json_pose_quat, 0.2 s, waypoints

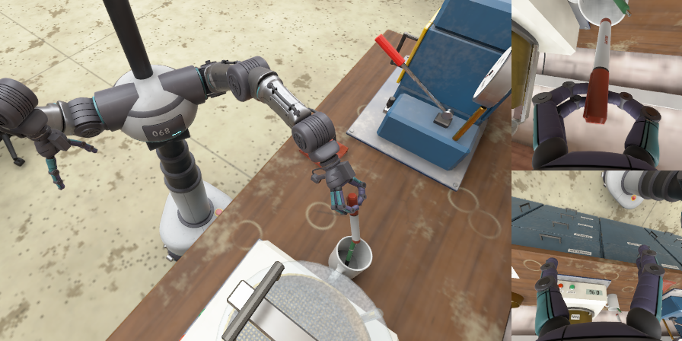R 240 -200 224, 13 13 -98, -71 71 0, 83, tips 0 -50 96, 8 49 97, -8 49 97. L 575 278 228, 83 18 -53, -27 96 -8, 10, tips 0 13 84, 8 -11 85, -8 -6 84. Camera 709 -7 738, -49 24 -84, 43 90 1
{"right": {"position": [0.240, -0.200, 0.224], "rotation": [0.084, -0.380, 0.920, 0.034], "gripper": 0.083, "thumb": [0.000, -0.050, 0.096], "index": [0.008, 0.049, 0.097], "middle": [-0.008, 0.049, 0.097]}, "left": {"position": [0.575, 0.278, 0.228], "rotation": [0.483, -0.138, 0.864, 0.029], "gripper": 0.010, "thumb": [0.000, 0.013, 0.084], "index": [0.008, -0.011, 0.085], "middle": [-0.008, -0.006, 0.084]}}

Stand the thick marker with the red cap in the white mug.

{"left": {"position": [0.579, 0.283, 0.178], "rotation": [0.465, -0.143, 0.873, -0.019], "gripper": 0.000, "thumb": [0.000, 0.010, 0.083], "index": [0.008, -0.007, 0.083], "middle": [-0.008, -0.005, 0.083]}}
